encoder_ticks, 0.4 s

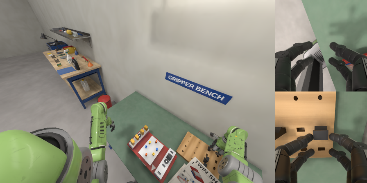R joints 29 42 4 35 150 98 147, 568 -466 82, 0 0 -100, 90 -43 0, 31, tips 18 -23 147, 18 24 147, -18 24 146, -18 -23 147. L joints 30 -35 77 69 125 142 -130, 376 367 209, 0 0 -100, 71 -71 0, 33, tips 18 24 147, 18 -25 147, -18 -25 147, -18 25 146. Torso joints 845. Base. Camera 114 27 901, 72 25 -64, 33 -94 0
2376,2529,2096,2445,3757,3160,3720,31,18,-23,147,18,24,147,-18,24,146,-18,-23,147,2391,1645,2921,2828,3469,3662,566,33,18,24,147,18,-25,147,-18,-25,147,-18,25,146,845,0,0,2048

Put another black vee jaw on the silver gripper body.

2379,2542,2077,2429,3774,3128,3731,25,18,-17,146,18,16,145,-18,12,145,-18,-10,146,2390,1645,2921,2828,3468,3662,566,32,18,25,147,18,-25,147,-18,-24,147,-18,25,146,845,0,0,2048
